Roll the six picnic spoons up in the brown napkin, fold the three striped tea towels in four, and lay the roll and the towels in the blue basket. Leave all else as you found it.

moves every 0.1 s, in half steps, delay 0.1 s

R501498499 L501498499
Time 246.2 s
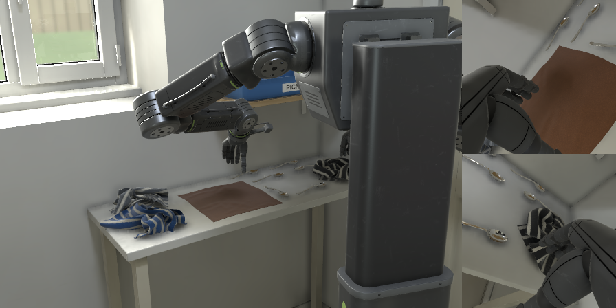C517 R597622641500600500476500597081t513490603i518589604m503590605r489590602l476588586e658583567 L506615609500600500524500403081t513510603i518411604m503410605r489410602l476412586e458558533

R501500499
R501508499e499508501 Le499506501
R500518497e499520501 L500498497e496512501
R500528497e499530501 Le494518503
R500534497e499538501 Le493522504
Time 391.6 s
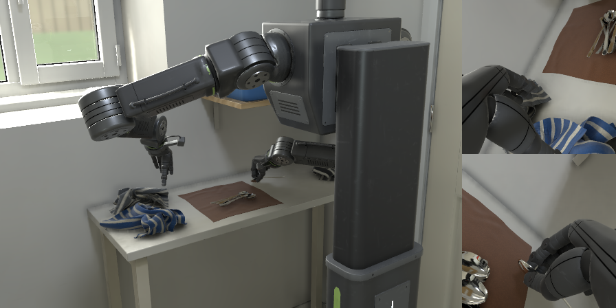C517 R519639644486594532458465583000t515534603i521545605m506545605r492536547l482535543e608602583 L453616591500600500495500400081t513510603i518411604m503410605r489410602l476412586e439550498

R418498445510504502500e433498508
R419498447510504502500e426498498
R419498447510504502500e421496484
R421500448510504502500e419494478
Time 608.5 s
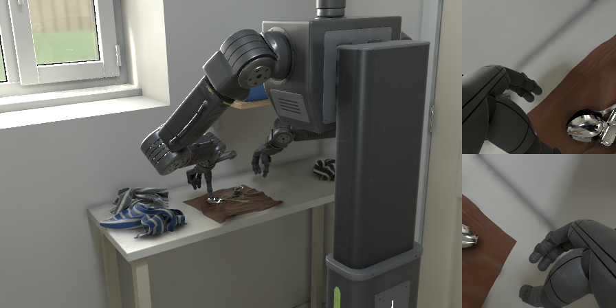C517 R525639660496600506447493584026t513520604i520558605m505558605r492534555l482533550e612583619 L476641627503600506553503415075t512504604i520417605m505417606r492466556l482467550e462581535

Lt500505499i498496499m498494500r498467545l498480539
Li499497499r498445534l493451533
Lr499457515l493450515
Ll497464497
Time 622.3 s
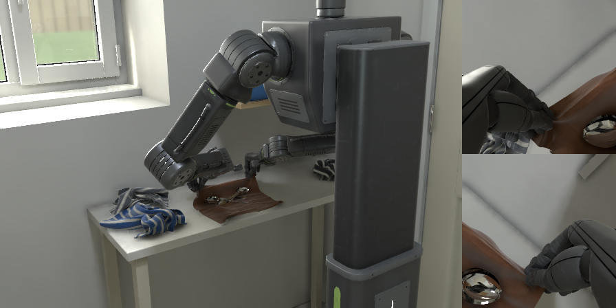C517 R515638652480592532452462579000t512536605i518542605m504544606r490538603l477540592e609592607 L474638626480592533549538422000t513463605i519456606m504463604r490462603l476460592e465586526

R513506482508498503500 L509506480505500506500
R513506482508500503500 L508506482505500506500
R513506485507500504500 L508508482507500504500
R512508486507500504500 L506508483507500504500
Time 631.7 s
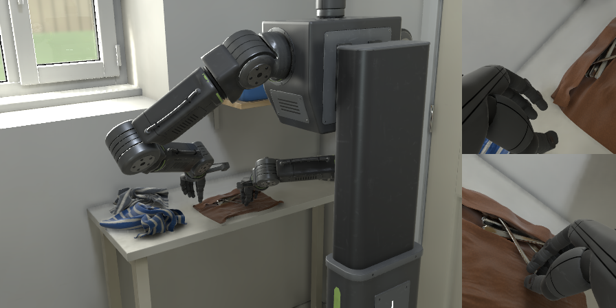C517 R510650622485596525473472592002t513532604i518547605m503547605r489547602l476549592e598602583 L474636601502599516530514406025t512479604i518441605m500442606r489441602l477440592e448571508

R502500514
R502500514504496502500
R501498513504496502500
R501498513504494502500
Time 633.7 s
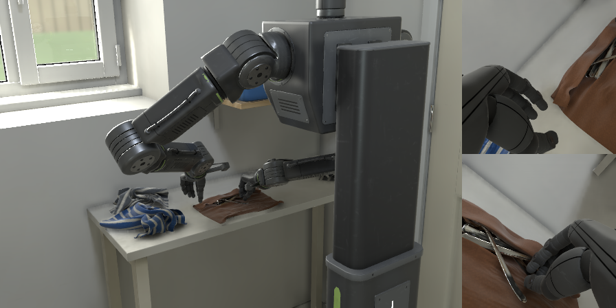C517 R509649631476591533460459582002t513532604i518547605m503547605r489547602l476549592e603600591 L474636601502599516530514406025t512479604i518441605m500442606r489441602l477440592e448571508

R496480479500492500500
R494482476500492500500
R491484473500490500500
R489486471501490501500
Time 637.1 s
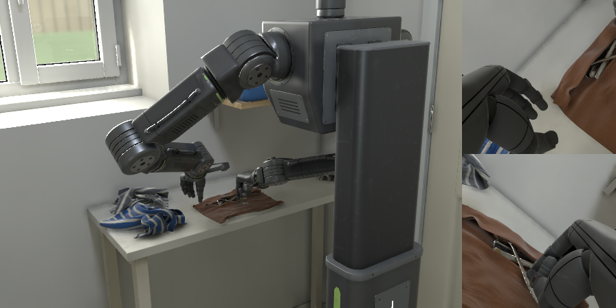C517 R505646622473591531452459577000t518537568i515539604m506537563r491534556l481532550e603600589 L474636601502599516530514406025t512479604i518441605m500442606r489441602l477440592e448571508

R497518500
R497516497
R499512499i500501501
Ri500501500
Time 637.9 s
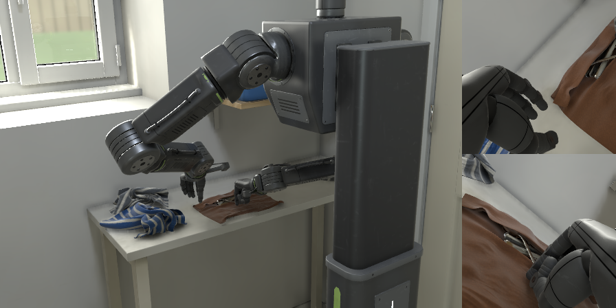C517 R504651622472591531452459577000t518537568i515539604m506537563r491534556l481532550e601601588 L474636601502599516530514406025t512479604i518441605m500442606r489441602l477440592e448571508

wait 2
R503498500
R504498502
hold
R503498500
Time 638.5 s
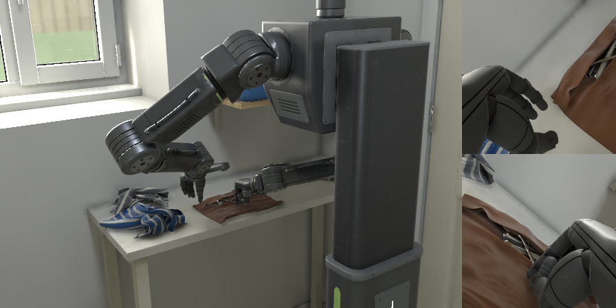C517 R504651622472591531452459577000t518537568i514541605m506537563r491534556l481532550e601601588 L474636601502599516530514406025t512479604i518441605m500442606r489441602l477440592e448571508

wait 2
R501500501
R501500504
R504500507
R504500507499500499500e500496514
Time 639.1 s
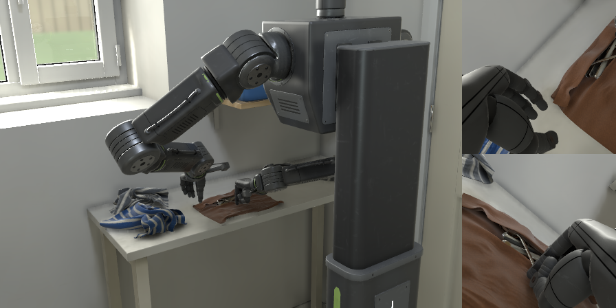C517 R504651623472591531452459577000t518537568i514541605m506537563r491534556l481532550e601601588 L474636601502599516530514406025t512479604i518441605m500442606r489441602l477440592e448571508

R504500510
R503500509
R503500509
R503498509
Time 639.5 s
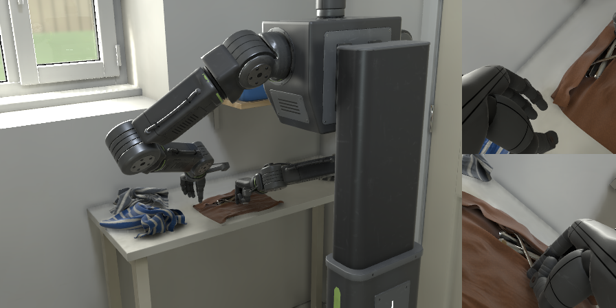C517 R504651624473591531451460578000t518537568i514541605m506537563r491534556l481532550e601600590 L474636601502599516530514406025t512479604i518441605m500442606r489441602l477440592e448571508

R503496509
R503498509
R503498509
R503498509
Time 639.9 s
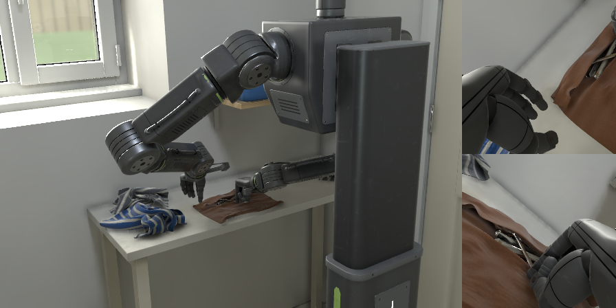C517 R505651626473591531451460578000t518537568i514541605m506537563r491534556l481532550e601600591 L474636601502599516530514406025t512479604i518441605m500442606r489441602l477440592e448571508

R504498510
R504498510
R503498509
R503496509
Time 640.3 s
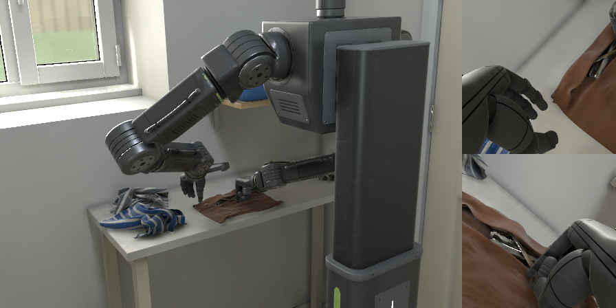C517 R505651628473591531451460578000t518537568i514540605m506537563r491534556l481532550e601599592 L474636601502599516530514406025t512479604i518441605m500442606r489441602l477440592e448571508

R503496509
R503496509
R503498509
R503498509
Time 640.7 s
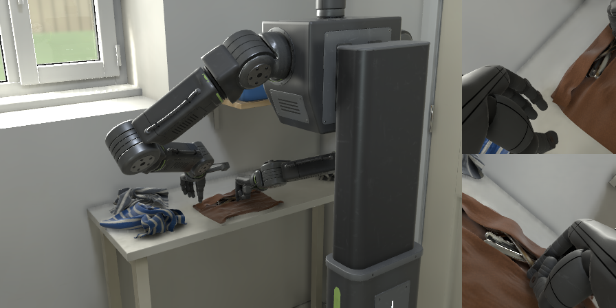C517 R505650629473591531452460578000t518537568i514540605m506537563r491534556l481532550e601599592 L474636601502599516530514406025t512479604i518441605m500442606r489441602l477440592e448571508

R504498507
hold
hold
hold
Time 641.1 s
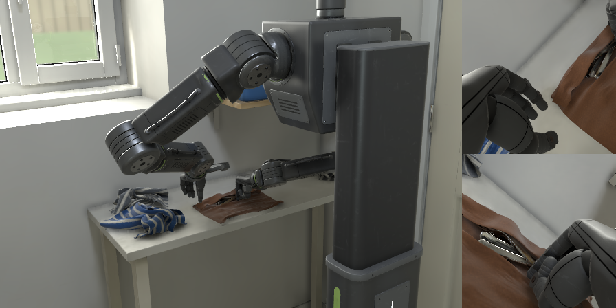C517 R505650631473591531451460578000t518537568i514540605m506537563r491534556l481532550e601599593 L474636601502599516530514406025t512479604i518441605m500442606r489441602l477440592e448571508

hold
hold
R501498499
R500498497
hold
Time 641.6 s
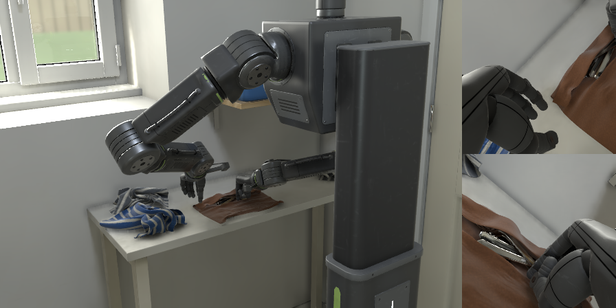C517 R505650631473591531451460578000t518537568i514540605m506537563r491534556l481532550e601599593 L474636601502599516530514406025t512479604i518441605m500442606r489441602l477440592e448571508

hold
hold
hold
hold
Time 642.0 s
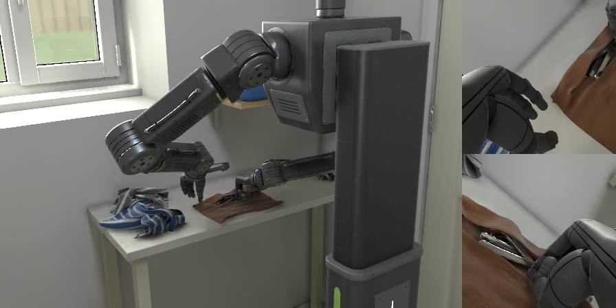C517 R505650630473591531451460578000t518537568i514540605m506537563r491534556l481532550e601599593 L474636601502599516530514406025t512479604i518441605m500442606r489441602l477440592e448571508

hold
hold
hold
hold
R506494500
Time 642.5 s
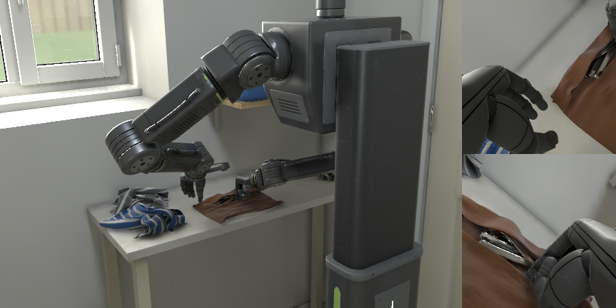C517 R505650630473591531451460578000t518537568i514540605m506537563r491534556l481532550e601599593 L474636601502599516530514406025t512479604i518441605m500442606r489441602l477440592e448571508

R509490497
R513484499499500501500
R511480500497498500500
R513476505496500498500
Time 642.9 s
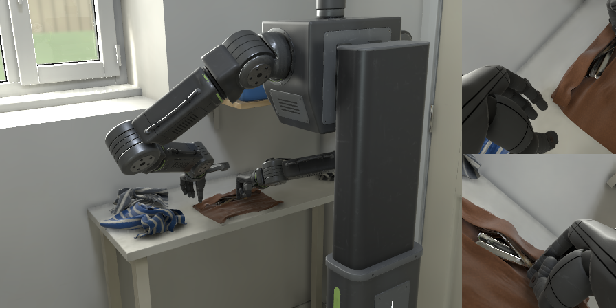C517 R506649630473591530451460578000t518537568i514540605m506537563r491534556l481532550e603599593 L474636601502599516530514406025t512479604i518441605m500442606r489441602l477440592e448571508

R513472507493500496500
R512470510493500496500
R512470513492500497500
R514472520490500495500
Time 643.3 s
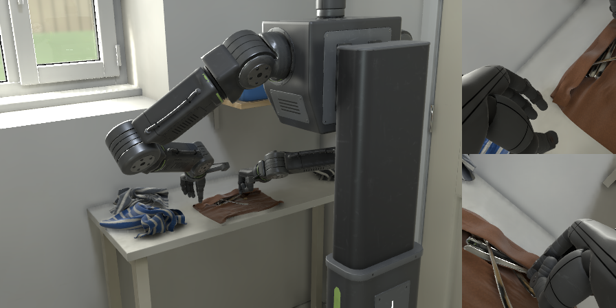C517 R508644631474593527451463579000t518537568i514540605m506537563r491534556l481532550e605598595 L474636601502599516530514406025t512479604i518441605m500442606r489441602l477440592e448571508

R515476524490500495500
R513478529492500494500
R513480531492500494500
R515480533490500493500
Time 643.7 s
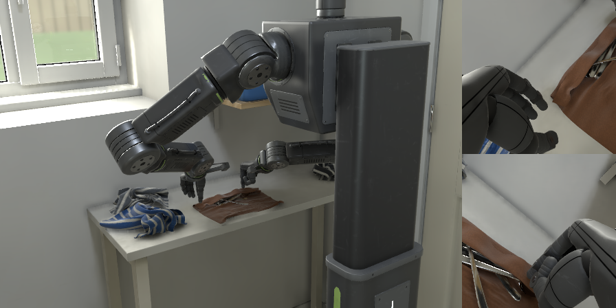C517 R510640635477595522450469581000t518537568i514540605m506537563r491534556l481532550e607596600 L475636601502599516530514406025t512479604i518441605m500442606r489441602l477440592e448571508

R515482530489500494500e506480536
R511486523
hold
hold
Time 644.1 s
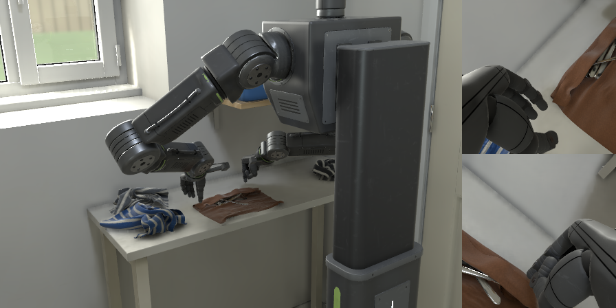C517 R512638640481597517449476582000t518537568i514540605m506537563r491534556l481532550e608593605 L474636601502599516530514406025t512479604i518441605m500442606r489441602l477440592e448571508

hold
hold
R486502502500500497500
R469506508497500494500
R456508511496500493500
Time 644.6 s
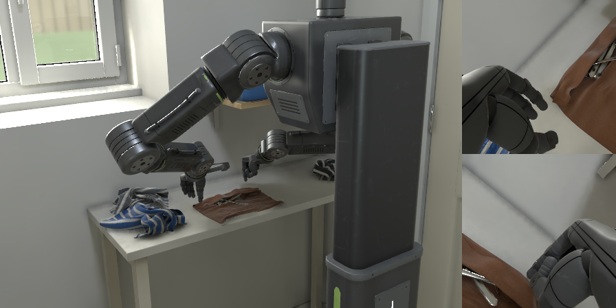C517 R511637641481597516449476582000t518537568i514540605m506537563r491534556l481532550e607593606 L475636601502599516530514406025t512479604i518441605m500442606r489441602l477440592e448571508

R454508513495500494500
R457508510495500494500
R463510510495500494500
R471512508
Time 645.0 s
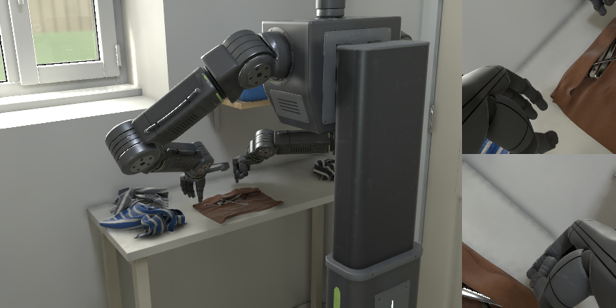C517 R504639643485598513448481583000t518537568i514540605m506537563r491534556l481532550e598592607 L474636601502599516530514406025t512479604i518441605m500442606r489441602l477440592e448571508

R479516504497500497500
R486518500497500497500
R492520500499502496500
R493522498499502496500
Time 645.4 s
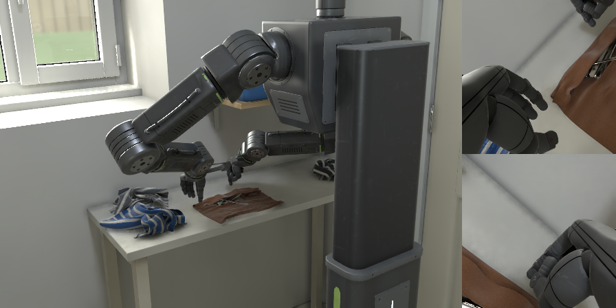C517 R499642644488599511447484583000t518537568i514540605m506537563r491534556l481532550e592592607 L474636601502599516530514406025t512479604i518441605m500442606r489441602l477440592e448571508

R494520500
R497514500499500499500
hold
hold
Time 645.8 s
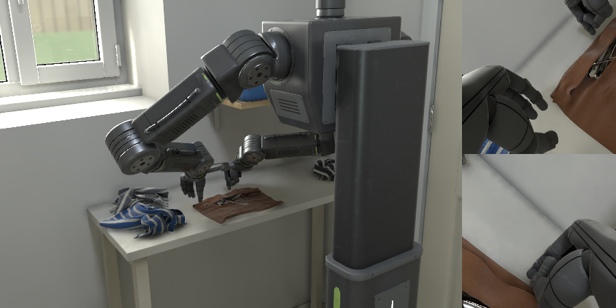C517 R498646644490599511448486584000t518537568i514540605m506537563r491534556l481532550e588592606 L474636601502599516530514406025t512479604i518441605m500442606r489441602l477440592e448571508

hold
R501498499
R503498494
R506498492
R509498489
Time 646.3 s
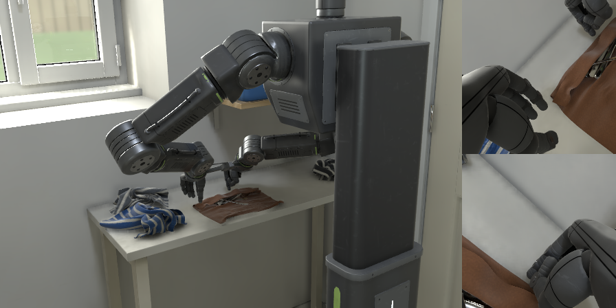C517 R498646644490599510447486584000t518537568i514540605m506537563r491534556l481532550e588592606 L474636601502599516530514406025t512479604i518441605m500442606r489441602l477440592e448571508

R510498488
R510498488
R510498488
R510498488
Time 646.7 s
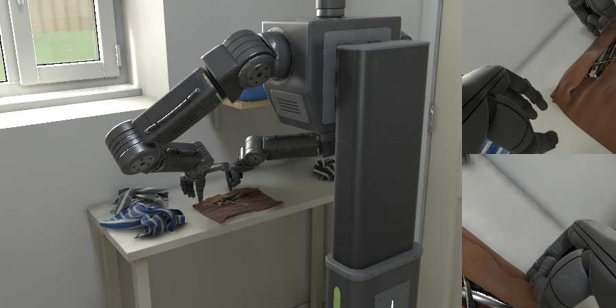C517 R499646642490599510447486584000t518537568i514540605m506537563r491534556l481532550e590593605 L474636601502599516530514406025t512479604i518441605m500442606r489441602l477440592e448571508

R509498486
R509500486
R509498486
R510498488e508498503
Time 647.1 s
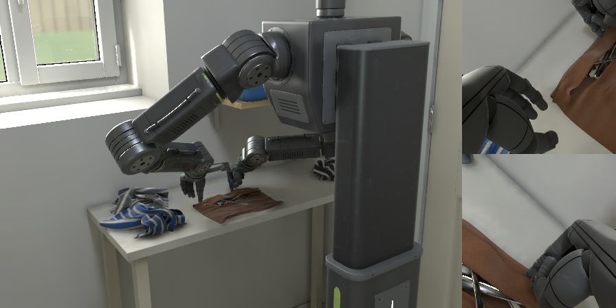C517 R500646640490599510447486584000t518537568i514540605m506537563r491534556l481532550e592593604 L474636601502599516530514406025t512479604i518441605m500442606r489441602l477440592e448571508

R510498488
R509498489
R507498487
R509498486
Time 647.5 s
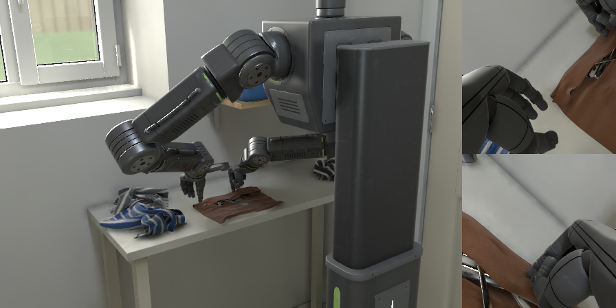C517 R502646637490599510447486584000t518537568i514540605m506537563r491534556l481532550e594594604 L474636601502599516530514406025t512479604i518441605m500442606r489441602l477440592e448570508

R510500488
R510500488
R510500488
hold
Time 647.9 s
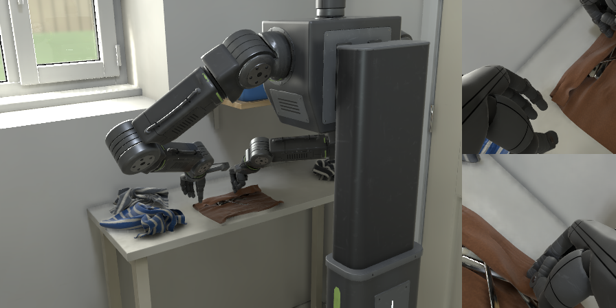C517 R503646636490599510447486584000t518537568i514540605m506537563r491534556l481532550e595594603 L474636601502599516530514406025t512479604i518441605m500442606r489441602l477440592e448570508

hold
hold
hold
hold
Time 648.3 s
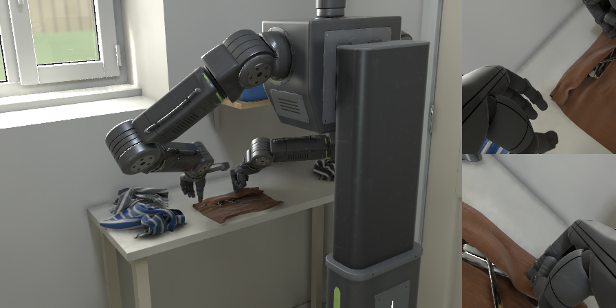C517 R504646635490599510447486584000t518537568i514540605m506537563r491534556l481532550e596594603 L474636601502599516530514406025t512479604i518441605m500442606r489441602l477440592e448570508

hold
R499498496497500503500 L502498496
R496500490496500507500 L500498494497502500500
R493500487494498508500 L499496493
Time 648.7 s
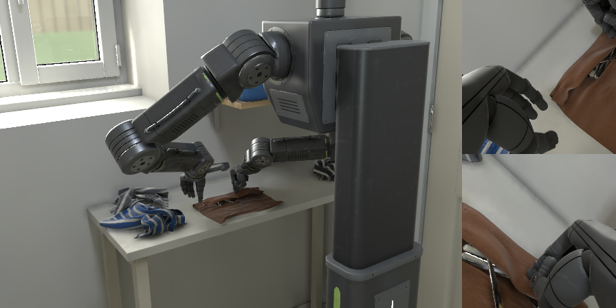C517 R503646634489599510448486584000t518537568i514540605m506537563r491534556l481532550e596594603 L474636601502599516530514406025t512479604i518441605m500442606r489441602l477440592e448570508

R492500486494498508500 L499496493497502500500
R490500487496498507500 L502496493
R492500488496500507500 L502498493497500500500
R490500490496500507500 L500498494
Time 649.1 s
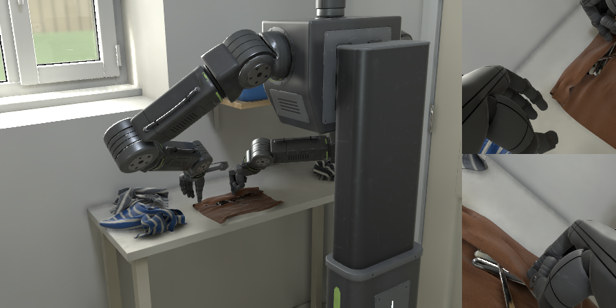C517 R501646632485599506447486584000t518537568i514540605m506537563r491534556l481532550e596595602 L474636600503599514529513405025t512479604i518441605m500442606r489441602l477440592e447569508

R490500490494498508500 L499498493
R489500491495498510500 L499498493
R489500491495498510500 L499498493499500499500
R487498493495498510500
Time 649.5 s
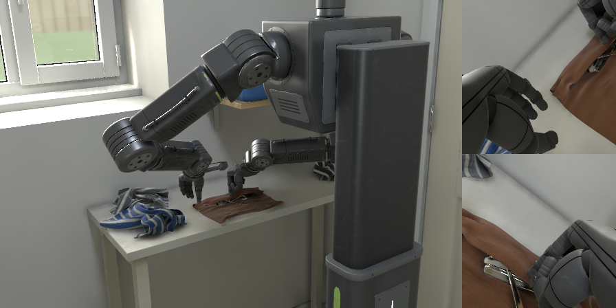C517 R499646631480598503447486584000t518537568i514540605m506537563r491534556l481532550e595595601 L474636599503599513529512405025t512479604i518441605m500442606r489441602l477440592e447569507

R487498493496498507500 L499496496
R487498493496500507500 L497498494
R489498491496500507500 L499498493
R489498491494500508500 L499498493
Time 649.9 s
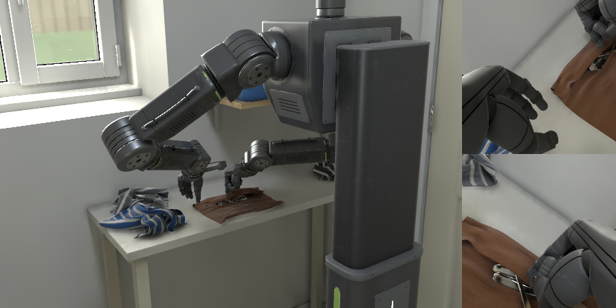C517 R496646629475597500448487584000t518537568i514540605m506537563r491534556l481532550e595595600 L473636598504599512529511405025t512479604i518441605m500442606r489441602l477440592e447568507

R489498491496498507500 L500498494497500500500
R489500491496498507500 L500498494
R488500490497498508500 L499498496
R488500490 L497498494
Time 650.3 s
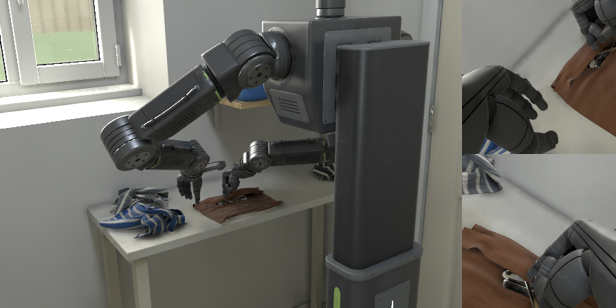C517 R494646628471596497447487584000t518537568i514540605m506537563r491534556l481532550e594596600 L473635597504599511529510405025t512479604i518441605m500442606r489441602l477440592e446567506

R489500488497500506500 L497498494
R489498488497500506500 L499498493
R490498490496500507500 L499498493
R489500491496498507500 L499498493
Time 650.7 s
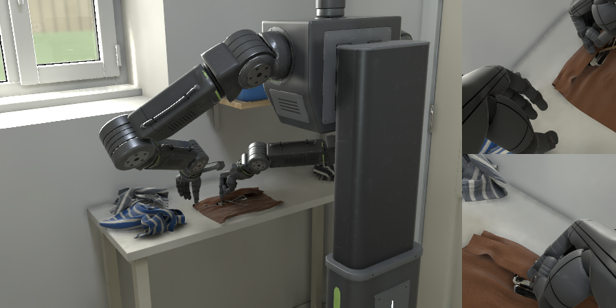C517 R491646626468595495448486584000t518537568i514540605m506537563r491534556l481532550e593596598 L472635596504599511529510405025t512479604i518441605m500442606r489441602l477440592e446567505

R489500491496498507500 L500498494497500500500
R488500490497498506500 L500498494
R490500490497500506500 L500496494
R489502488497500506500 L499496493
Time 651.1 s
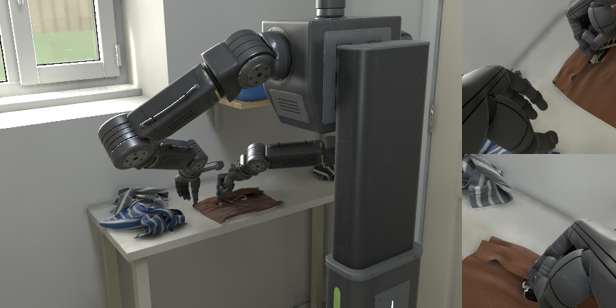C517 R489646624465593493447487584000t518537568i514540605m506537563r491534556l481532550e591596598 L471635595504599510529508405025t512479604i518441605m500442606r489441602l477440592e446566505

R490502487497500506500e493500501 L499498493
R492502488497498506500e493500501 L499498493
R490502490e493500501 L497498494
R490502490497500506500 L497498494
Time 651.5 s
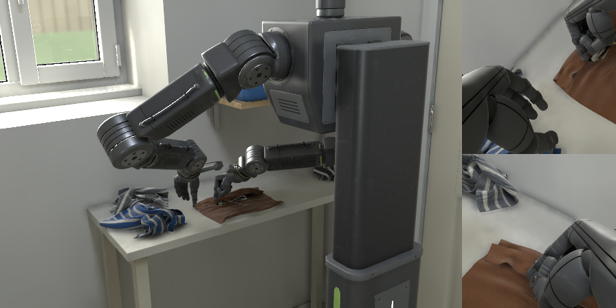C517 R487647622462592491447486584000t518537568i514540605m506537563r491534556l481532550e590597597 L471635594504599510529508405025t512479604i518441605m500442606r489441602l477440592e445566504

R489502488 L499498493
R489500488497500506500 L499498493
R492500488 L499498493
R496500493
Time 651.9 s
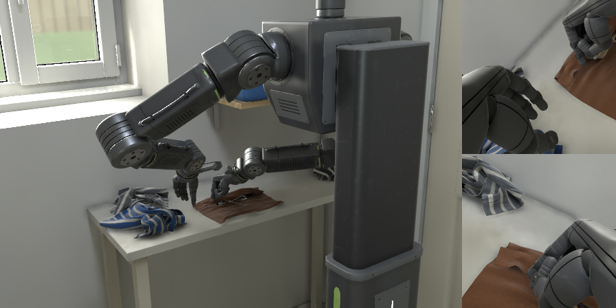C517 R484647620460591490448486584000t518537568i514540605m506537563r491534556l481532550e589597596 L470635593504599510529508405025t512479604i518441605m500442606r489441602l477440592e445565503

hold
R501500499499500501500
hold
hold
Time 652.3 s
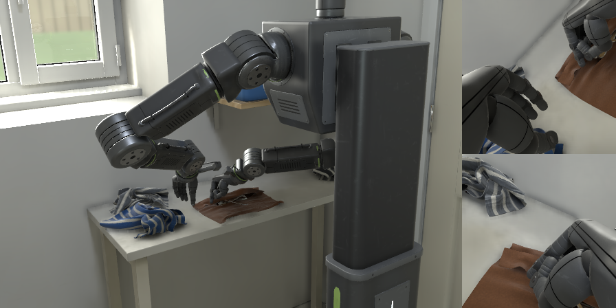C517 R484648620459590489448487584000t518537568i514540605m506537563r491534556l481532550e588597595 L470635593504599510529508405025t512479604i518441605m500442606r489441602l477440592e445565502

hold
hold
hold
L504498499
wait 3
R504486507504500496500
R504474516507500490500
R504468524510502485500
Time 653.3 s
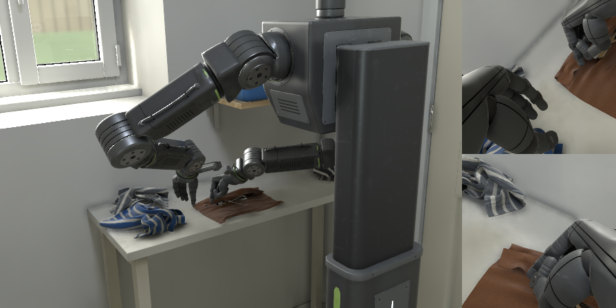C517 R484646621461591490448486584000t518537568i514540605m506537563r491534556l481532550e588597596 L470635592504599510529508405025t512479604i518441605m500442606r489441602l477440592e445565502

R503470527510502485500
R503476533509502483500
R506484536509502483500
R505490540508502482500
